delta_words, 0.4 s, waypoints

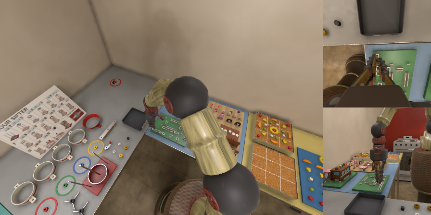R -60 850 458, 0 100 0, 45 0 90, 5. Base. Camera 934, 0 81 59, 100 0 0

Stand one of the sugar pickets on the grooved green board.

R right 2 down 4 near 1 cw 1 close 2 B500500500
